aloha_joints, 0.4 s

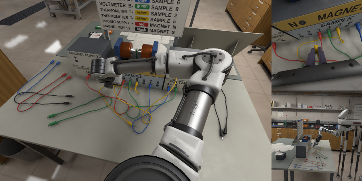R joints 26 102 -99 119 65 -79 98, 712 226 88, 51 0 -86, 0 -100 0, 12. Torso joints 609. Base. Head 12 49. Camera 247 16 598, 65 14 -75, 21 -98 0
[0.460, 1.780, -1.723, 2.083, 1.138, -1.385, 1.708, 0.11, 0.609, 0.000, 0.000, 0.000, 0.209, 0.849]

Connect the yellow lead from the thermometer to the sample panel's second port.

[0.374, 1.714, -1.806, 1.961, 1.065, -1.336, 1.702, 0.00, 0.609, 0.000, 0.000, 0.000, 0.211, 0.847]
